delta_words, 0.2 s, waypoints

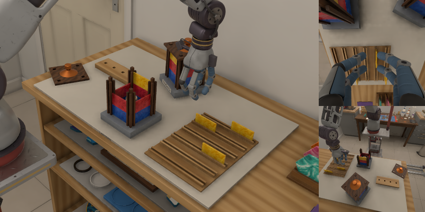R 140 617 979, -1 100 0, 68 1 73, 24, tips 19 -20 146, 18 20 146, -18 20 146, -18 -21 147. Camera 1624, 3 57 82, 100 -5 0

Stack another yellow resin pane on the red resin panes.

R right 31 down 37 near 11 tipaway 0 open 1t500500500i500500500m500500500r500500500
